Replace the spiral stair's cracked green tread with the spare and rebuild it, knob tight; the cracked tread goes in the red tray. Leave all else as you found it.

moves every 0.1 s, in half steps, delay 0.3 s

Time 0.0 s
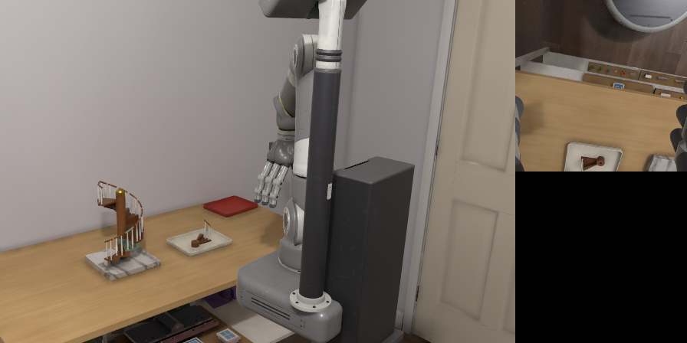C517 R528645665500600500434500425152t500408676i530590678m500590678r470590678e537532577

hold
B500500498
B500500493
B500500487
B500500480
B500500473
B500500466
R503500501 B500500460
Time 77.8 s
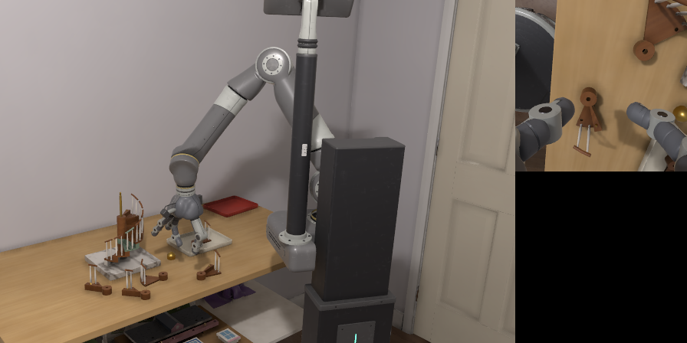C517 R451686658502600505424499565053t500461676i530623658m500537678r470624657e517545657

R409418537498488501500
R404426548497480499500
R402434555496476501500
R405446559497476502500
R410456563497478502500
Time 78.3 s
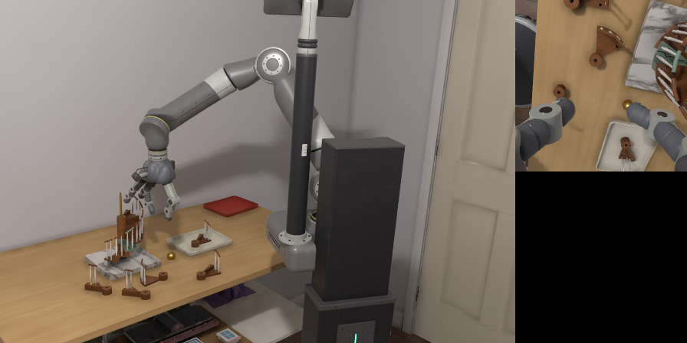C517 R428660664502600504421499562052t500461676i530624657m500537678r470623659e515546658

R414470563497482502500
R422484560498488501500
R442502546501492502500
R464514529501496502500
R484512516
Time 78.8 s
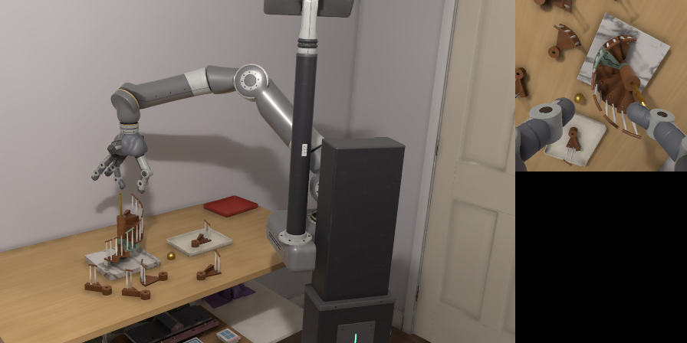C517 R403646680501600500410501544052t500461676i530624657m500537678r470623659e499561666

R494506506
hold
hold
R502516499t500502500m500498500r500502498
R502538499t500505500m500495500
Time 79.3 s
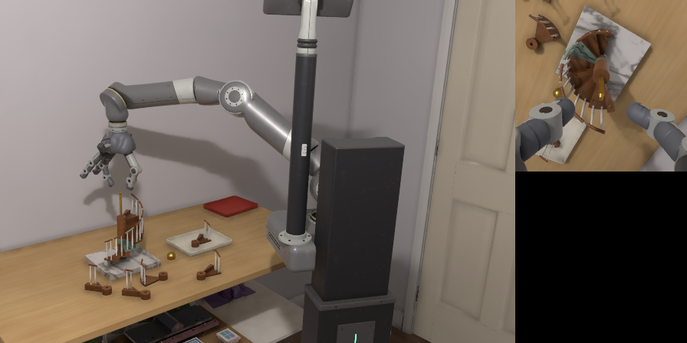C517 R394648687501600500409500541052t500461676i530624657m500537678r470623659e490572668

R500566500
R499586503t500504500m500496500
R501594502t500504500m500496500
R502590499t500504500m500496500
R502566499499500503500t500504500m500496500
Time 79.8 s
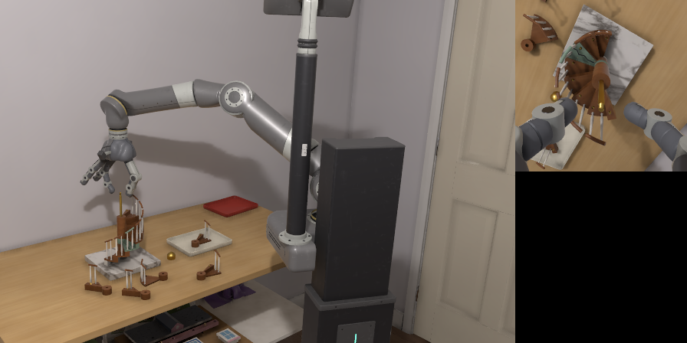C517 R394656687500600500409500541045t500464676i530624657m500533678r470622659e490573669

R500542500t500504500m500496500e498514516
R500518500t500504500m500496500
Rt500504500m500496500
Rt500504500m500496500
Rt500504500m500496500
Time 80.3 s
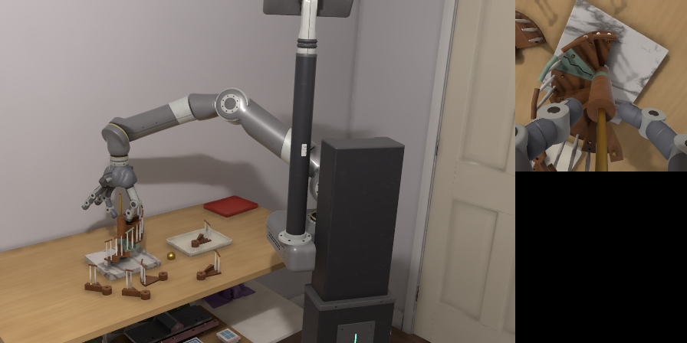C517 R394677687500600500409500541034t500470676i530624657m500528678r470622659e487579672

Rt500504500m500496500
Rt500499500m500499500
Rt500507498i500497503m500487496r500501499
Rt500516494i500495505m500474489r500497502
R500498500504498499500t500523490i500493506m500466483r500494505
R502494499510496500500t500522491i500492506r500492506
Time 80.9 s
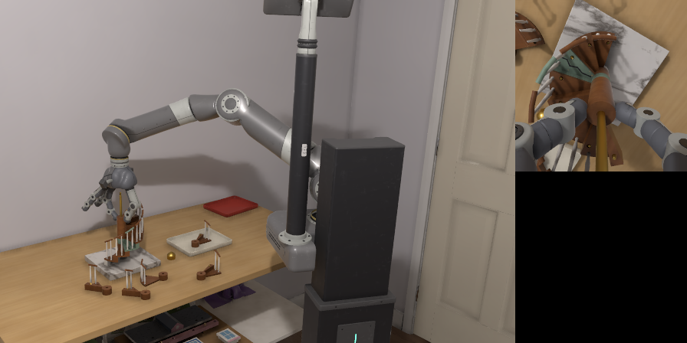C517 R394677687500600500409500541025t500474676i530624657m500523678r470622659e488579673

R502486499t500523491i500492506m500466484r500494504
R502474499t500522491i500492506r500496503
R500458500i500492505r500499500
R500442500i500492505r500501499
R500424500i500492505
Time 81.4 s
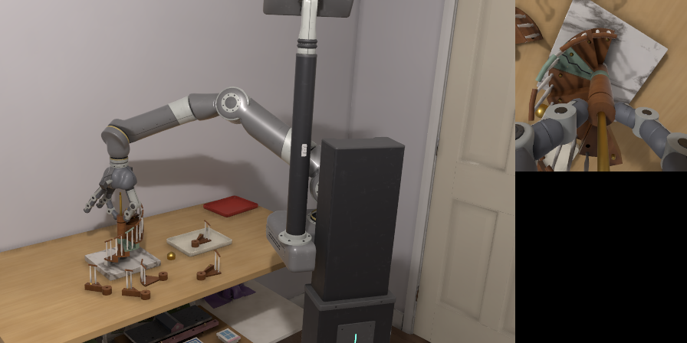C517 R394676687499600504408498539021t500477675i530615665m500521677r470609669e488578671

R500412500i500492505r500495503
R502416499i500492504
R500426500
R501446502
R501464502i500496501r500498501
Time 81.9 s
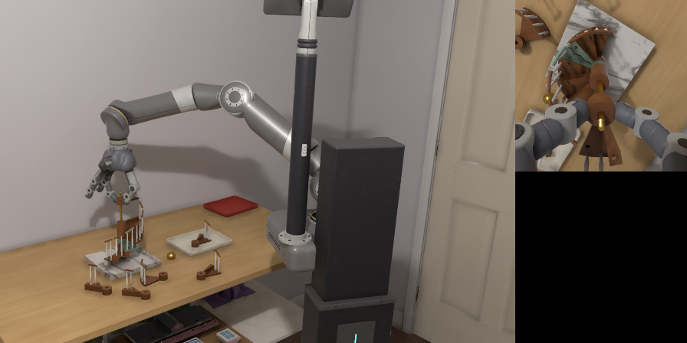C517 R394659687499600504408497539021t500477675i530603673m500521677r470607671e490572668

R500482500
hold
hold
Rr500498501
R501496497
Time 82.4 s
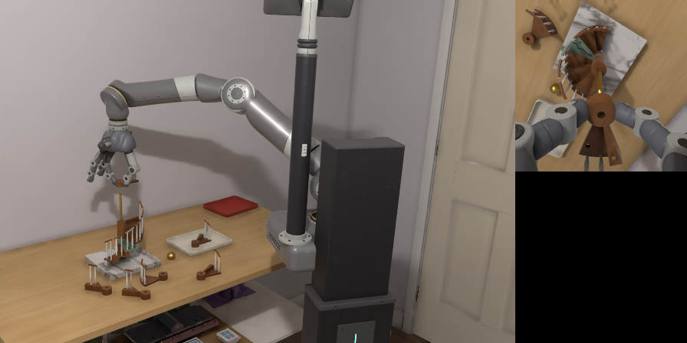C517 R394645687499600504408497539021t500477675i530595676m500521677r470602674e491570666

R498484487500498500500
R493474468500494500500
R488480440502490499500
R489500416502484499500
R490532400500476500500
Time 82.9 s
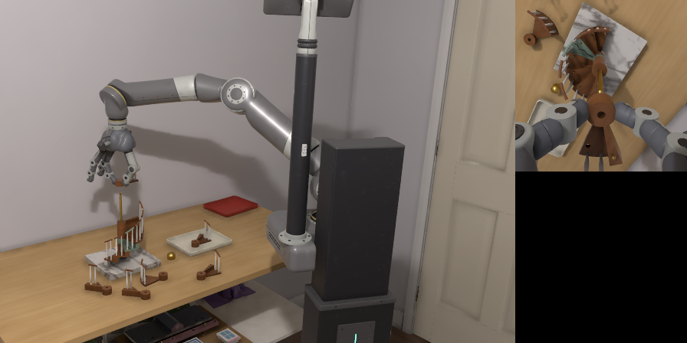C517 R393644686499600504408498539021t500477675i530594676m500521677r470600675e491570666

R494556398500468500500
R498572405500460500500
R500580408500452500500
R502582417500446500500e488514496
R501582420501442502500
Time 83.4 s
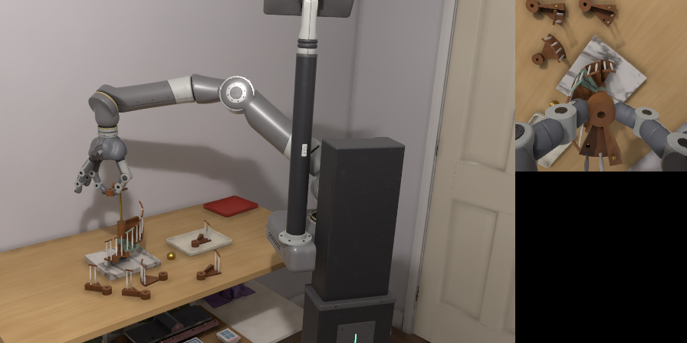C517 R391648663499600505402498521021t500477675i530594676m500521677r470600675e490568658

R502586424501442502500
R503588426500444500500
R503592430498446501500
R502596431498450501500
R503596433501458502500
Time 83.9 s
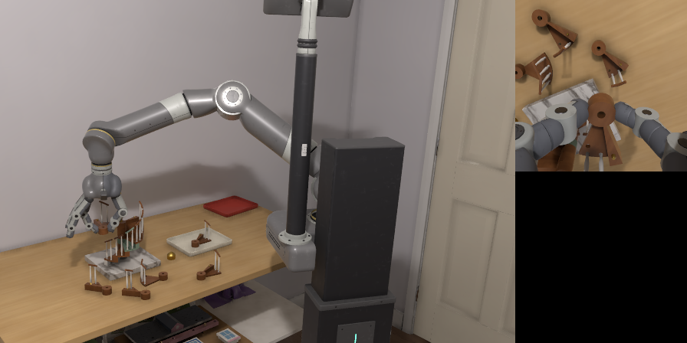C517 R391671640497600505405498469021t500477675i530594676m500521677r470600675e485572655

R503596437501468502500
R505588446498478501500
R502578457498484501500
R501566470499488503500
R503554479499492503500
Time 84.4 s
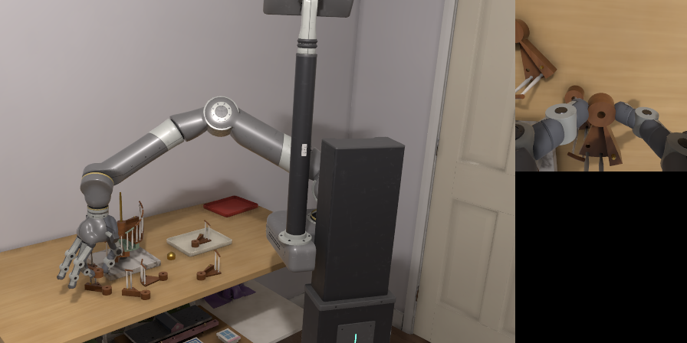C517 R391698621496600503427499432021t500477675i530594676m500521677r470600675e477584650

R502538492
R502526499
R500512500
hold
hold
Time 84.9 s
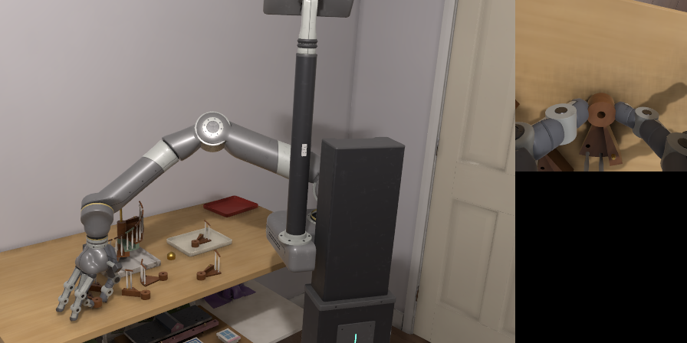C517 R392715613495600502434498425021t500477675i530594676m500521677r470600675e472594646

Rt500511496m500482493
Rt500499500m500499500
Rt500498500m500501500
Rt500497500m500502500
Rt500496500m500503500
R501500502t500491501i500509496m500508500r500507496
R501484502t500484501i500519490m500514500r500514491
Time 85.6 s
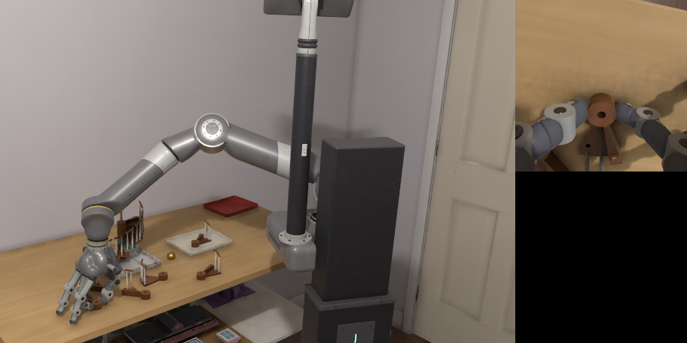C517 R392716613494600502434498425024t500475675i530594676m500523678r470600675e472595646

R504464502t500482501m500510500r500515490
R513438501501496502500t500491501i500516489r500514490e518458512
R523420502502492503500t500498500i500513490r500512490
R526402521505488504500t500502500i500511492r500509493
R525392541505482504500r500506495
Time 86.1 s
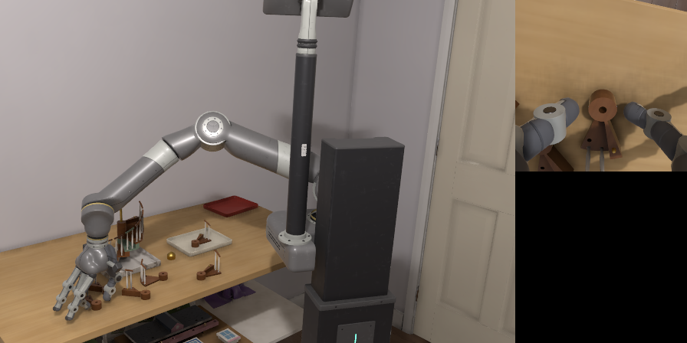C517 R392713613494600502434498425049t500463675i530609668m500535678r470611668e473592646

R522394560506476506500i500503498
R520402573508472509500i500501499
R517408578508466512500r500503498
R514412582507462514500
R513418590507458517500r500502498
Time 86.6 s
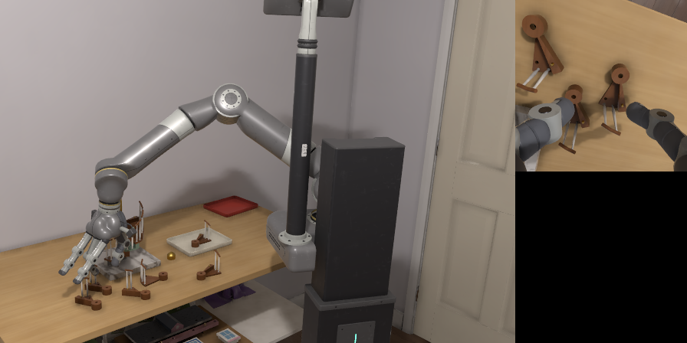C517 R398687621488599505446498416053t500460676i530624658m500536678r470623658e486572653

R512424593508456519500i500502498
R511432594505456518500e579460548
R509438595502458518500e574464534
R506448598501464516500i500503497e566472526
R506454598501468516500e555486531
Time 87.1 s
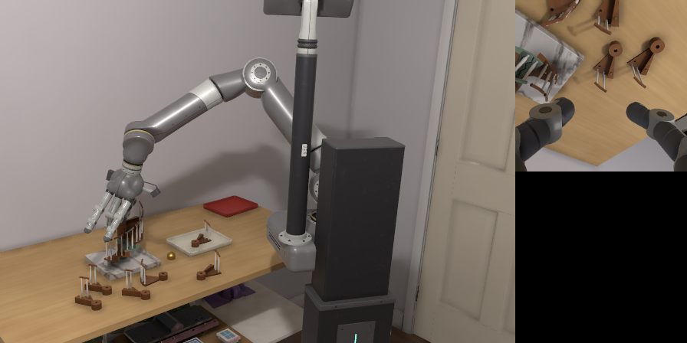C517 R402663644471595504481499402052t500461676i530623659m500536678r470625657e507554666

R504468606498470516500e545506556
R504486616496474512500
R502518607497478509500
R502552581498484508500
R500566546499490506500
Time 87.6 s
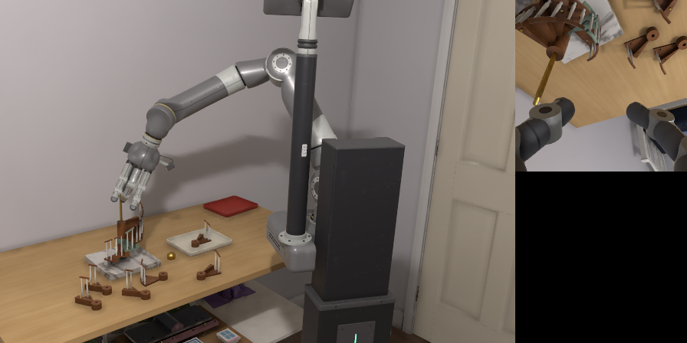C517 R403649671456590493516500401052t500461676i530622659m500536678r470624657e524549677

R501562519499494503500
R502540506
R501516502501500502500
hold
R502500499
